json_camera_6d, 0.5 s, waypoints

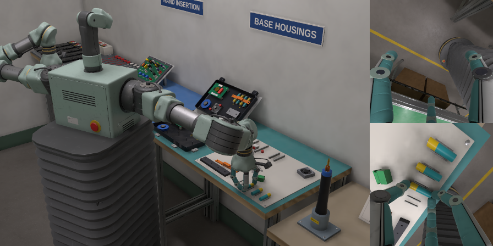R 219 239 1583, 5 89 46, -81 31 -50, 33, tips 0 -56 148, 7 5 147, -7 5 147. L -595 -177 1930, 2 90 44, 100 -6 7, 142, tips 0 82 147, 71 -41 147, -71 -41 147. Base. Camera 1711, -2 -90 -44
{"right": {"position": [0.219, 0.239, 1.583], "rotation": [0.587, 0.344, -0.733, -0.808, 0.305, -0.504], "gripper": 0.033, "thumb": [0.000, -0.056, 0.148], "index": [0.007, 0.005, 0.147], "middle": [-0.007, 0.005, 0.147]}, "left": {"position": [-0.595, -0.177, 1.930], "rotation": [-0.093, -0.433, 0.897, 0.995, -0.058, 0.075], "gripper": 0.142, "thumb": [0.000, 0.082, 0.147], "index": [0.071, -0.041, 0.147], "middle": [-0.071, -0.041, 0.147]}, "base": [0.000, 0.000, 0.000]}

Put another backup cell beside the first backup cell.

{"right": {"position": [0.209, 0.182, 1.594], "rotation": [0.783, 0.246, -0.571, -0.619, 0.386, -0.684], "gripper": 0.019, "thumb": [0.000, -0.050, 0.148], "index": [0.006, 0.003, 0.147], "middle": [-0.006, 0.002, 0.146]}, "left": {"position": [-0.595, -0.176, 1.931], "rotation": [-0.089, -0.433, 0.897, 0.996, -0.055, 0.072], "gripper": 0.142, "thumb": [0.000, 0.082, 0.147], "index": [0.071, -0.041, 0.147], "middle": [-0.071, -0.041, 0.147]}, "base": [0.000, 0.000, -0.001]}
